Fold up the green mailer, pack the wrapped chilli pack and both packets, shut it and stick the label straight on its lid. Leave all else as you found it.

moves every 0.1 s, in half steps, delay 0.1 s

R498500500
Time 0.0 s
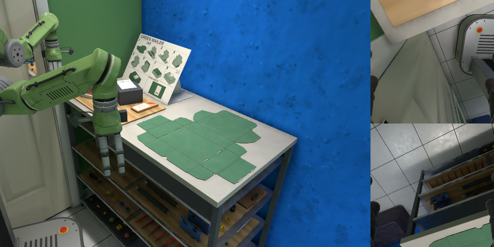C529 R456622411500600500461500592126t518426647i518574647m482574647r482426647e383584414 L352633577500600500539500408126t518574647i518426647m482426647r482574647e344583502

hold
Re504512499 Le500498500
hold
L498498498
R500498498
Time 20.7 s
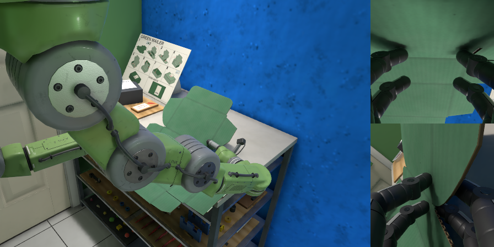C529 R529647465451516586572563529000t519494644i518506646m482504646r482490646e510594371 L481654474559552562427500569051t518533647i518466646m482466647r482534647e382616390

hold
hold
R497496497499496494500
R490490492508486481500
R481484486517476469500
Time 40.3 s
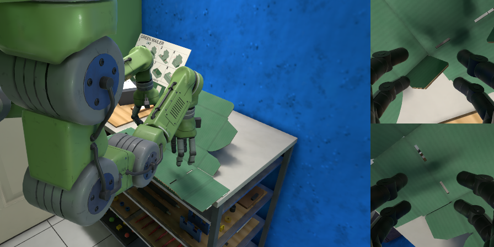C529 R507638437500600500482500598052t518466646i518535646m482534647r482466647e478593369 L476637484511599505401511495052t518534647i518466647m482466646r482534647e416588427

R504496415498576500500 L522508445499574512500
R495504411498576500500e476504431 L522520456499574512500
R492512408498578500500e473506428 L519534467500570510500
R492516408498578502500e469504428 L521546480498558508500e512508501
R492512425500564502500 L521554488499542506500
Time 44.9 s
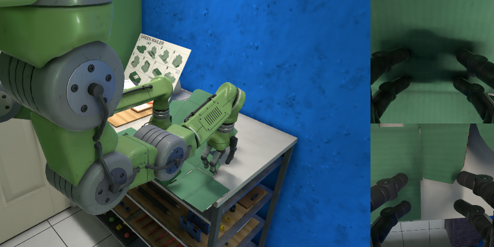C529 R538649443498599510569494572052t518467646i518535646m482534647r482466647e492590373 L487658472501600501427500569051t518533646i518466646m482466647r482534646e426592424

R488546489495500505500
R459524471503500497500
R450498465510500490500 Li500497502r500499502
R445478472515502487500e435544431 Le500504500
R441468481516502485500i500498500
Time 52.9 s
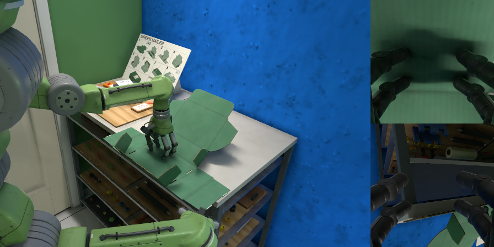C529 R519667396509566575405483527051t518467646i518534647m482534647r482466647e439615332 L487658472501600500427500569051t518533646i518466646m482466646r482534646e421587431

R500500502500500500500 L493524496
Li500496502
L493524496498500502500
hold
hold
R505528507507514497500
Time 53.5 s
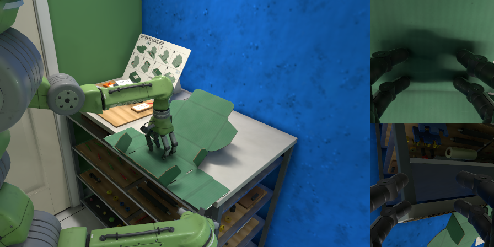C529 R519667396509566575405483527051t518467646i518534647m482534647r482466647e439615332 L487658472501600500428500569051t518533646i518466647m482466646r482534647e421587432

R512552513511528496500 Lr500502501
R520548521509522498500
R528522529505510497500
R527494528502504500500
R516472522
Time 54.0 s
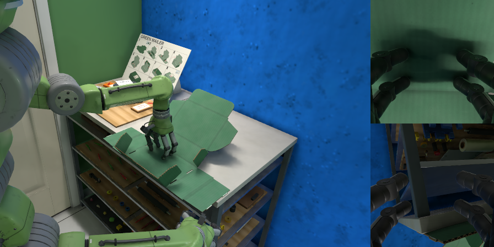C529 R524675400520560577409482538051t518466646i518534647m482534647r482466647e440617332 L487658472501600500428501569051t518533646i518466647m482466646r482534647e421587432

R503446515499502504500
R491428514500500508500
R480418524497498514500m500501500
R471418537494496517500 Li500495501
R461426555493496513500
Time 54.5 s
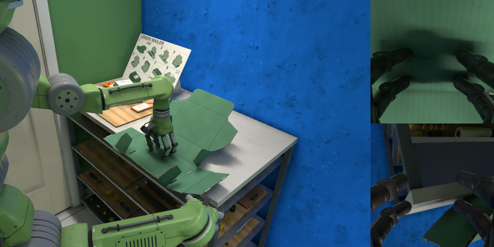C529 R524660405517562576411477539051t518466646i518534647m482534647r482466647e440615332 L487658472501600500428501569051t518533646i518466647m482466646r482534647e422587432

R454438570492498507500
R448456579493498503500
R444474580495498503500
R442488579
R445496572499498504500
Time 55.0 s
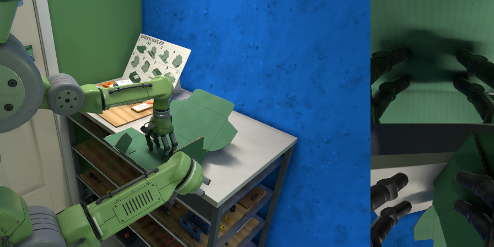C529 R511646422512568573412474539051t518466646i518534647m482533647r482466647e442612332 L487658472501600500428500569051t518533646i518466646m482466646r482534646e422587432

R465500546i500502500
R491500512 Li500495502
R521504468495496511500i500509502 Lm500501500
R542508429491494521500i500510502 Li500494502
R544512409489492524500i500508501
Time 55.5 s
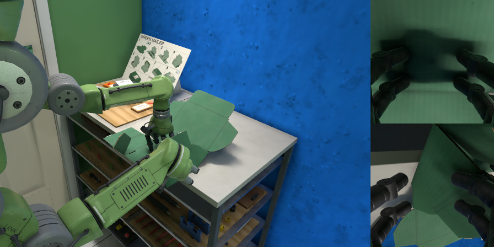C529 R505646429507570571412471538048t518466646i518531646m482534647r482466647e444612334 L487658472501600500428500569051t518533646i518466646m482466646r482534646e422587431

R535520405484492525500i500504500 L491516496
R519530404480490524500i500499500 L487478495
R502532406477486520500i500497500 L483434494
R487500428476482507500 L484398497i500501500r500500499
R473462457475480492500 L477394501i500504498r500499499
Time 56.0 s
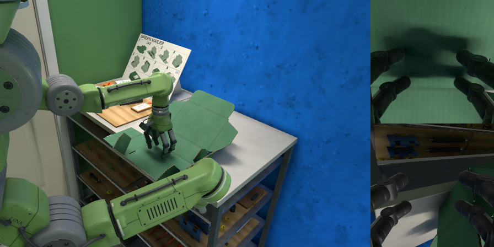C529 R512652404486578560417457536054t518466646i518536647m482534647r482466647e450609336 L486652472500600500428500569056t518533646i518461648m482466647r482536648e419587430

R444444494471474483500 L467418530i500505498
R415446522467470481500 L458446562i500503499r500499500
R394458542474468480500 L451464585
R383470548483470482500 L450474587
R377478547496472483500 L468486554
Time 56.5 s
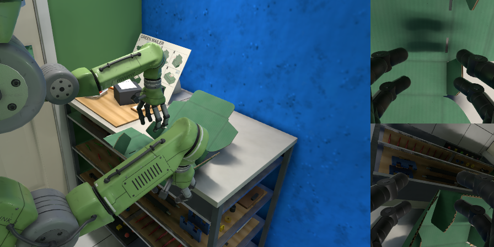C529 R495641403487592536405477523052t518466646i518535647m482534647r482466647e445605335 L477633482500600500428501569052t518533646i518466647m482466647r482534647e416580436

R372484542506474483500 L486494515
R372492533519480486500
R375502530532486486500
R386518536542492487500
R402534546546496488500 L500500500
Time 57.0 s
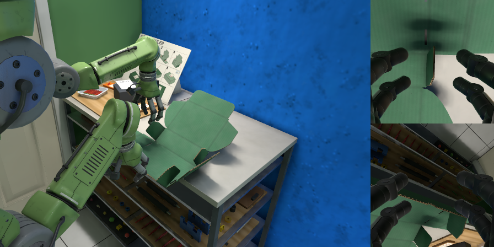C529 R463638415495591542400493504052t518466646i518535647m482534647r482466647e438606321 L473631489500600499428500569052t518533646i518466647m482466647r482534647e415578439

R430554567539500490500
R457572585528500494500
R474574589517500498500
R488562575
R495536542
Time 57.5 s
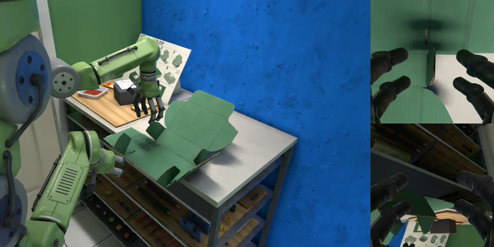C529 R446652435502576566400500502052t518466646i518535647m482534647r482466647e442613317 L473631490500600500427500569052t518533646i518466647m482466647r482534647e415578439

hold
hold
hold
hold
hold
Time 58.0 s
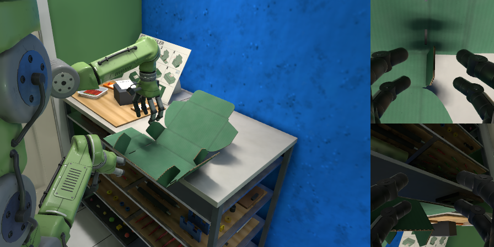C529 R445657440502575566400500502052t518466646i518535647m482534647r482466647e442614321 L473631489500600500427500569052t518533646i518466647m482466647r482534647e415578439

L498498500
L496496499
hold
hold
hold
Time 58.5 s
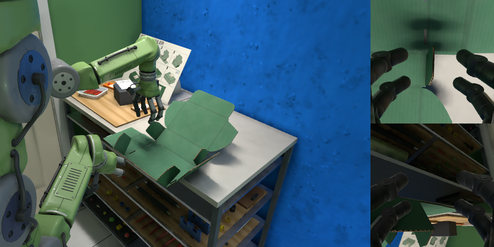C529 R446657440501575566400500502052t518466646i518535647m482534647r482466647e442614321 L473631490500600500428500569052t518533646i518466647m482466647r482534647e415578439

hold
R503498503 L497518495
R507496508502500498500 L493538492502500500500
R507494508 L493548492
R507494508 L497546495
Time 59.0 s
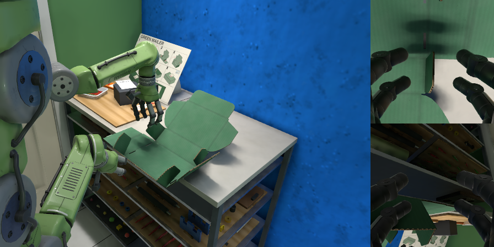C529 R447656441502574567400500502052t518466646i518535647m482534647r482466647e442614322 L472637489500600500427500569052t518533646i518466647m482466647r482534647e414580438

L498546498
L500542500
L500526500
L498508498
hold
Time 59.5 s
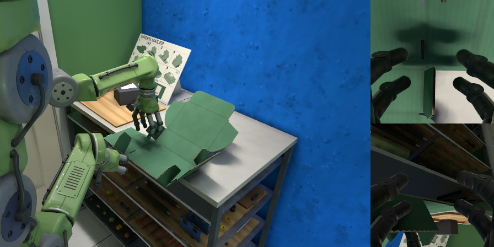C529 R448656442502574567400500502052t518466646i518535647m482534647r482466647e442614323 L472647489500600500428500569052t518533646i518466647m482466647r482534647e414585438

hold
hold
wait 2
R498498498 L498496498
hold
hold
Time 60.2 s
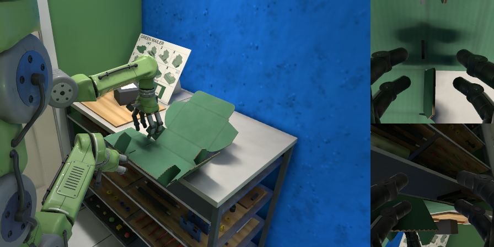C529 R447656442502574567400500502052t518466646i518535647m482534647r482466647e442614323 L472646489500600500427500569052t518533646i518466647m482466647r482534647e414585438

hold
Lm500507501r500492501
Lm500514497r500486497
Lm500514497r500486497
Lm500513496r500487496
Lm500513495r500487495
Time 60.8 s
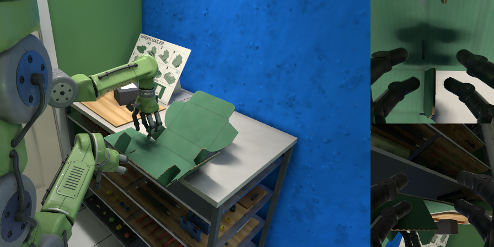C529 R447656442502574567400500502052t518466646i518535647m482534647r482466647e442614323 L472646489500600500427500569052t518533646i518466647m482479644r482521645e414585438

Lm500513495r500487495
Lm500512495r500488494
Lm500510496r500489495
Lm500510495r500489495
Lm500511494r500489494
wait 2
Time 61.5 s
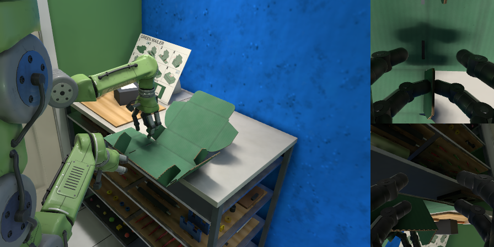C529 R447656442502574567400500502052t518466646i518535647m482534647r482466647e442614323 L472646489500600500428500569052t518533646i518466647m482493639r482507639e414585438

R505494503 L496502491m500510495
R511490506 L493506484
R514488509 L492508482
R514490509 L492512482
R514490509 L492514482
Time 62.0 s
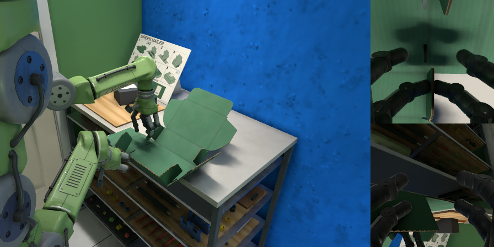C529 R449654443502574567400500502052t518466646i518535647m482534647r482466647e442614325 L471647486500600501427500569052t518533646i518466647m482493639r482507639e412587436

R514492509 L492514482
R516492512 L494516482
R513490513r500499500 L493518484
R513490513 L493520484
R513492513 L495518485
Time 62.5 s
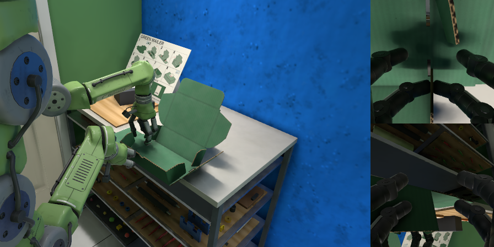C529 R453652446502574567400500502052t518466646i518535647m482534647r482466646e442614328 L470650482500600501427500569052t518533646i518466647m482493638r482507638e410590433

R512492513 L495518485
R512492513 L495516485
L496512489
hold
R500498500
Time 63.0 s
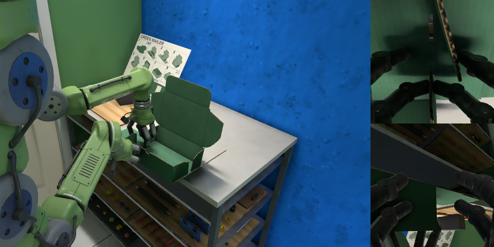C529 R457651449502574567400500503052t518466646i518535647m482534647r482467646e442614332 L469654479500600501427500569052t518533646i518466647m482493639r482507638e408592430

Rr500498501
Lt500491500i500510500
Lt500488502i500508501
Lt500481496i500514497
Lt500480494i500514496
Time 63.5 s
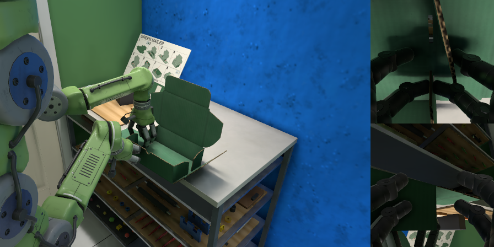C529 R457650449502574567400500503052t518466646i518535647m482534647r482467647e442614332 L469654479500600501427500569035t518524647i518473647m482493639r482507638e408592430

Rr500498500 Lt500480493i500513496
Lt500484495i500513495
Lt500485495i500513495
Lt500486494i500512494
hold
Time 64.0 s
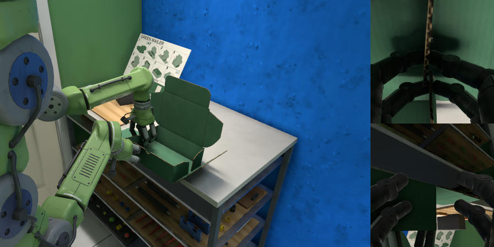C529 R457650449502574567400500503052t518466646i518535647m482534647r482466647e442614332 L469654479500600501427500569000t518501641i518487643m482493639r482507638e408592430

Lt500488494
Rr500498500 L498500498t500484491
hold
Li500515493
Lt500487492i500517492
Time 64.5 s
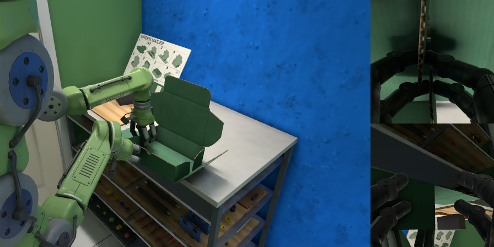C529 R457650450502574567400500503052t518466646i518535647m482534647r482465647e442614332 L469654479500600501427500569000t518496640i518483643m482493639r482507638e408592430

R494498499
R469498499500510500500
R448500495500518502500
R465510466498516508500r500501500 L499498504500506500500
R497522432497512514500 L498498508500514500500
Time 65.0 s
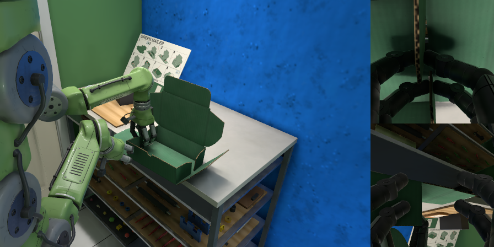C529 R450650449507574567401499511052t518466646i518535647m482534647r482465647e442614331 L469654479500600500428500569000t518496641i518483643m482493639r482507638e408592430

R523520405489512520500 L500498510500516500500
R539510390482512525500r500501500e477490436 L502498509500516500500
R558496396476512527500e470490469 L503500505500512500500
R575488412470510526500e473494512 L504502499500508500500
R595490431469510522500e487494548 L508504493e508504500
